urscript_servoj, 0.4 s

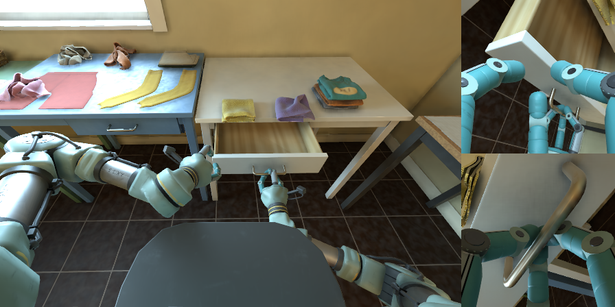R joints 16 33 -64 111 -35 -76 -70, 512 -150 716, 99 0 -11, -11 0 -99, 0, tips 0 -6 142, 4 4 143, -5 3 143. L joints 75 33 -103 141 46 -110 -50, 472 66 833, 79 -24 -57, 55 -16 82, 27, tips 0 21 146, 19 -11 146, -19 -11 147. Torso joints 261. Base. Head 0 49. Camera 105 0 1293, 66 0 -75, 0 -100 0
servoj([0.2728, 0.5706, -1.1111, 1.9375, -0.6099, -1.3180, -1.2159]) # right
rq_move(255) # right
set_thumb([0.000, -0.006, 0.142]) # right
set_index([0.004, 0.004, 0.143]) # right
set_middle([-0.005, 0.003, 0.143]) # right
servoj([1.3113, 0.5803, -1.7909, 2.4584, 0.8103, -1.9269, -0.8730]) # left
rq_move(206) # left
set_thumb([0.000, 0.021, 0.146]) # left
set_index([0.019, -0.011, 0.146]) # left
set_middle([-0.019, -0.011, 0.147]) # left
set_torso([0.261])
set_base([0.000, 0.000, 0.0000])
set_head([-0.0015, 0.8497])

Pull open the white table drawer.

servoj([0.2237, 0.5871, -1.1150, 1.9926, -0.6358, -1.3490, -1.2141]) # right
rq_move(205) # right
set_thumb([0.000, 0.013, 0.128]) # right
set_index([-0.023, -0.014, 0.116]) # right
set_middle([0.023, -0.013, 0.117]) # right
servoj([1.3108, 0.5800, -1.7908, 2.4599, 0.8108, -1.9298, -0.8715]) # left
set_base([0.000, 0.000, -0.0003])
set_head([-0.0015, 0.8477])
